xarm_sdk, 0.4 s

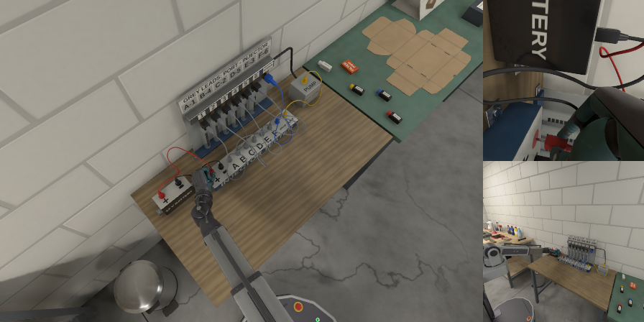R 835 -65 860, 36 -77 -52, 93 33 14, 0, tips 15 38 121, 16 63 122, 7 32 70, -8 28 64, -17 31 56. Base. Camera 362 40 1949, 38 -20 -90, -50 -87 -2
arm.set_servo_cartesian([835.0, -64.8, 859.8, 164.7, 57.1, 96.7])
arm.set_gripper_position(0)
arm.move_thumb(14.8, 38.1, 121.3)
arm.move_index(15.7, 62.5, 122.3)
arm.move_middle(7.0, 32.5, 69.9)
arm.move_ring(-8.0, 28.4, 64.3)
arm.move_little(-16.8, 30.8, 56.1)
base.move(0.0, 0.0, 0.0)

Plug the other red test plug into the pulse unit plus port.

arm.set_servo_cartesian([834.7, -65.2, 854.0, 164.8, 57.1, 96.7])
arm.move_thumb(15.8, 47.7, 118.1)
arm.move_index(17.2, 52.3, 120.2)
arm.move_middle(6.9, 32.4, 70.3)
arm.move_ring(-8.3, 28.5, 63.2)
arm.move_little(-16.0, 30.9, 56.7)
